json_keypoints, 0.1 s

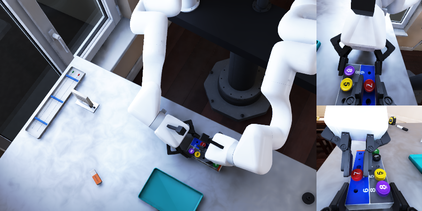R 708 143 26, -4 92 -39, 100 4 0, 70. L 686 189 59, 2 -77 -64, -99 -12 11, 21. Camera 999 417 1307, -25 -34 -91, -58 80 -14
{"right": {"points": [713.0, 32.6, 73.6, 663.4, 140.9, 26.3, 753.4, 144.7, 26.3]}, "left": {"points": [683.1, 281.3, 135.7, 665.4, 186.7, 61.2, 705.7, 191.4, 56.9]}}

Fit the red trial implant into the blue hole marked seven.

{"right": {"points": [712.9, 32.7, 73.7, 668.1, 141.3, 26.5, 748.7, 144.5, 26.4]}, "left": {"points": [683.0, 281.2, 133.7, 675.6, 187.8, 58.0, 695.3, 190.2, 55.8]}}
